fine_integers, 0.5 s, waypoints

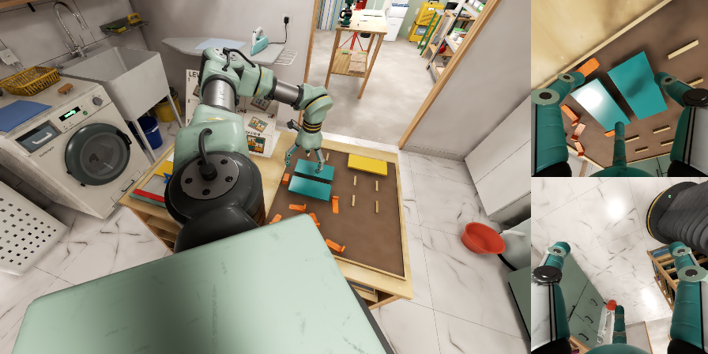R 345 -476 267, 0 0 -100, 0 100 0, 142, tips 0 -82 147, 71 41 147, -71 41 147. L 367 545 84, -1 -1 -100, 62 79 -1, 109, tips 0 62 147, 54 -31 147, -54 -31 147. Base. Head 71 50. Camera 49 73 643, 21 61 -76, 95 -33 0
34531,-47620,26726,3,-31396,-4,14210,0,-8183,14668,7069,4080,14675,-7072,4081,14673,36653,54548,8357,-10257,-29652,197,10864,0,6239,14671,5407,-3110,14699,-5396,-3092,14659,0,0,0,12387,8698

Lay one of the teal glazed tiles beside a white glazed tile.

34523,-47621,26727,1,-31389,-24,14210,0,-8180,14669,7068,4079,14675,-7068,4079,14675,40630,52581,6094,-10187,-29726,-2,10862,0,6291,14699,5423,-3149,14689,-5363,-3179,14657,-6,4,-4,12376,8698
